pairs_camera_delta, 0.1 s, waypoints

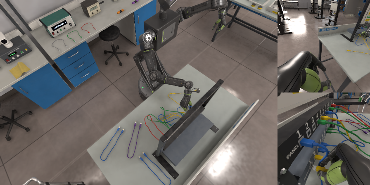R 421 156 1289, 47 78 42, -75 60 -27, 3, tips 15 32 124, 16 55 126, 6 46 63, -10 43 56, -22 42 51. L 728 -594 1482, -51 68 52, -53 -73 43, 14, tips 15 -26 124, 15 -67 126, 7 -44 74, -10 -40 66, -21 -39 60. Base. Camera 1322, -6 -49 -87

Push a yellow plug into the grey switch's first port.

R: position x=-1 y=+4 z=-4 rotation rx=+1.1 ry=+1.8 rz=+0.6 grip=-3 thumb thumb_x=+2 thumb_y=+17 thumb_z=-6 index index_x=+3 index_y=-16 index_z=-7 middle middle_x=+0 middle_y=+0 middle_z=+0 ring ring_x=+0 ring_y=+0 ring_z=+0 little little_x=+0 little_y=+0 little_z=+0 | L: position x=+0 y=+1 z=-1 rotation rx=+0.1 ry=+0.1 rz=-0.4 grip=-1 thumb thumb_x=+0 thumb_y=+0 thumb_z=+0 index index_x=+1 index_y=-1 index_z=+0 middle middle_x=+0 middle_y=+0 middle_z=+0 ring ring_x=+0 ring_y=+0 ring_z=+0 little little_x=+0 little_y=+0 little_z=+0 | base forward=+0 left=+1 turn_left=+0.0
